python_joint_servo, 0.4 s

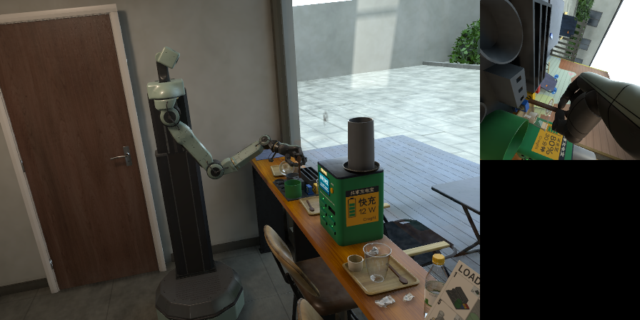R joints -87 25 92 -51 -63 -27, 305 657 153, 92 3 -39, -2 100 4, 0, tips 23 43 129, 25 67 131, 8 54 78, -14 51 70. Torso joints 672. Base. Camera 2286 30 881, -94 14 -31, 18 98 -11
arm.servo_j([-1.526, 0.434, 1.611, -0.896, -1.096, -0.476])
arm.gripper.move(0.000)
arm.move_thumb(0.023, 0.043, 0.129)
arm.move_index(0.025, 0.067, 0.131)
arm.move_middle(0.008, 0.054, 0.078)
arm.move_ring(-0.014, 0.051, 0.070)
torso.move(0.672)
base.move(0.000, 0.000, 0.000)

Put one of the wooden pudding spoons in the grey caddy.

arm.servo_j([-1.521, 0.420, 1.618, -0.888, -1.071, -0.485])
arm.move_thumb(0.023, 0.048, 0.127)
arm.move_index(0.026, 0.064, 0.129)
arm.move_ring(-0.014, 0.051, 0.069)
